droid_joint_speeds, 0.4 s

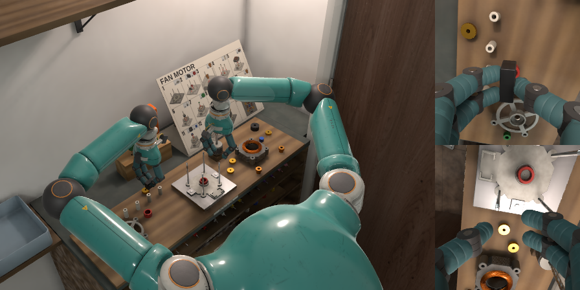R joints 120 64 -66 104 104 -99 43, 493 -134 154, 2 2 -100, 90 43 3, 27, tips 0 -23 146, 12 21 147, -12 22 147. L joints 125 55 -75 96 -78 95 -92, 520 95 134, 4 2 -100, -95 -32 -4, 7, tips 0 12 144, 12 -12 146, -12 -12 146. Torso joints 369. Base. Camera -371 440 1046, 64 -42 -64, -56 -83 -1

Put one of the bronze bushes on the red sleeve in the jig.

[-0.43, 0.58, 0.16, 0.37, -0.07, 0.15, -1.31, 0.78, 0.000, 0.000, 0.000, 0.000, 0.000, 0.000, 0.000, 0.000, 0.000, 0.21, -0.49, 0.09, -0.13, 0.10, 0.09, 0.27, 1.00, 0.000, 0.000, 0.000, 0.000, 0.000, 0.000, 0.000, 0.000, 0.000, 0.000, 0.000, 0.000, 0.000]
